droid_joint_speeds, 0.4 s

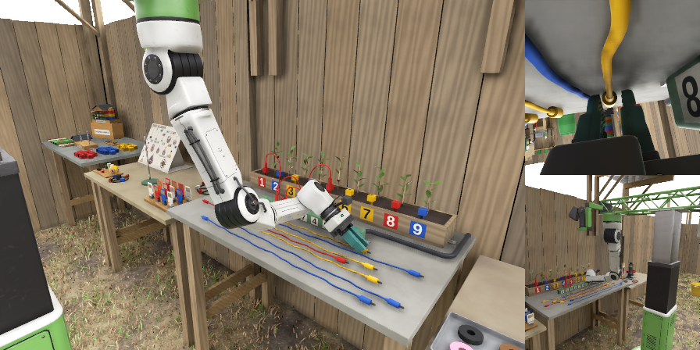R joints -100 -24 85 78 -28 -84 -79, 747 -315 19, 11 -78 -61, 99 14 0, 19. Torso joints 572. Base. Camera -93 -712 538, 68 67 -30, 70 -72 -2

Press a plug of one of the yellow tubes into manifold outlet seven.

[0.00, 0.00, 0.00, 0.00, 0.00, 0.00, 0.00, 1.00, 0.000, 0.000, 0.000, 0.000]
